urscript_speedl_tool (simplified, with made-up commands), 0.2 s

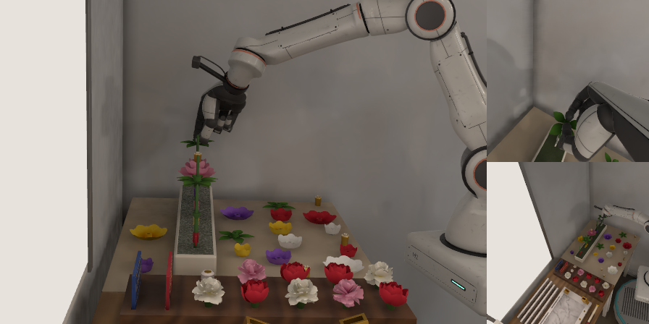R -100 373 1678, -31 95 -4, -16 -1 99, 0, tips 24 49 155, 26 80 157, 9 62 97, -14 58 86, -31 57 78. Base. Camera 553, 1 24 97, 100 -5 0

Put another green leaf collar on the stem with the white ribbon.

speedl(in_tool([-0.025, -0.002, 0.070, 0.00, 0.00, 0.00]), a=5)
rq_move(255)
set_thumb([0.000, 0.000, 0.000])
set_index([0.000, 0.000, 0.000])
set_middle([0.000, 0.000, 0.000])
set_ring([0.000, 0.000, 0.000])
set_little([0.000, 0.000, 0.000])
set_base([0.000, 0.000, 0.00])
